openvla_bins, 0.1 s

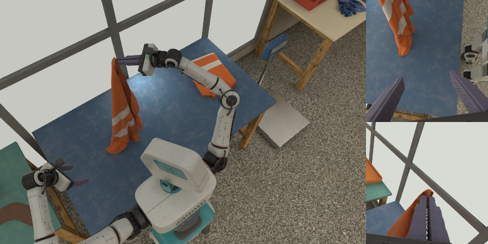R -275 -269 1249, -91 -5 41, 17 -94 28, 3. L -468 231 1260, 25 9 96, 80 54 -26, 90. Base. Camera 1684, 3 -49 -87

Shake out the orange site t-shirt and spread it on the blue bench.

129 126 123 138 131 128 1 129 125 127 135 130 125 171 128 128 128
